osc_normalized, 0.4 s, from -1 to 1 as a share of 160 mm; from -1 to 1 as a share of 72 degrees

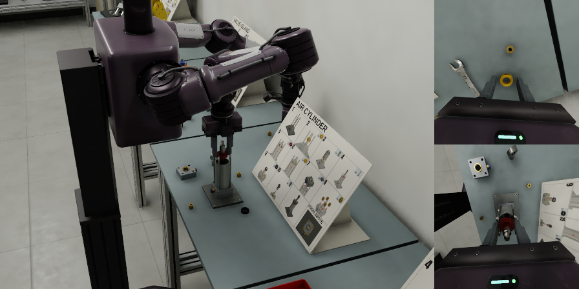R 276 -3 164, 0 0 -100, 100 -1 0, 35. L 635 261 20, 0 0 -100, 50 86 -1, 44. Base. Camera -151 -1211 966, 28 81 -52, 95 -32 0

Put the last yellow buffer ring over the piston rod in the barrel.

[0.000, -0.001, -0.109, 0.000, 0.003, 0.000, 0.10, 0.001, -0.001, -0.021, 0.003, 0.000, 0.000, 0.87, 0.000, 0.000, 0.000]
